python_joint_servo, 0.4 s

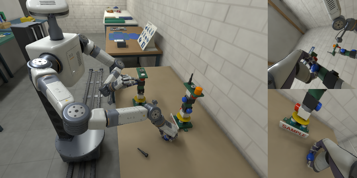R joints 74 41 -86 69 58 -49 39, 723 -286 15, 0 0 -100, 100 -1 0, 22, tips 15 26 124, 23 63 126, 6 64 125, -10 42 56, -22 42 51. L joints 51 15 -95 108 -74 -91 54, 513 -37 194, 96 28 4, -11 49 -86, 22, tips 15 -26 124, 24 -63 125, 6 -62 125, -10 -40 60, -21 -39 55. Torso joints 577. Base. Camera 576 -763 669, -8 81 -59, 99 11 3
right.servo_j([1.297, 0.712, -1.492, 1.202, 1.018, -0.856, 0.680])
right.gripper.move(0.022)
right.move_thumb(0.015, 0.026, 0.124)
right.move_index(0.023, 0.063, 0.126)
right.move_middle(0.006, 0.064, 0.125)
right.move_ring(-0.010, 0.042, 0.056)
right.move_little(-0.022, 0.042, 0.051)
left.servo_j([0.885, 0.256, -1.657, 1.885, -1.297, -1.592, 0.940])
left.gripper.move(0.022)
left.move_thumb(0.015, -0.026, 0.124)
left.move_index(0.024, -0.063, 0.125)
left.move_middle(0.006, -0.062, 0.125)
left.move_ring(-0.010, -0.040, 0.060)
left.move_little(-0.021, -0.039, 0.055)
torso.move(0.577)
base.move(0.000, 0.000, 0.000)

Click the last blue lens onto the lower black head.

right.servo_j([1.306, 0.755, -1.430, 1.239, 1.160, -0.867, 0.609])
right.gripper.move(0.007)
right.move_thumb(0.017, 0.047, 0.117)
right.move_index(0.022, 0.052, 0.122)
right.move_middle(0.006, 0.054, 0.121)
right.move_ring(-0.011, 0.042, 0.056)
right.move_little(-0.021, 0.041, 0.052)
left.servo_j([0.886, 0.257, -1.653, 1.880, -1.295, -1.585, 0.948])
left.gripper.move(0.030)
left.move_thumb(0.015, -0.021, 0.124)
left.move_index(0.024, -0.068, 0.125)
left.move_middle(0.006, -0.067, 0.125)
left.move_ring(-0.010, -0.040, 0.061)
left.move_little(-0.021, -0.039, 0.056)
base.move(0.000, 0.000, 0.001)
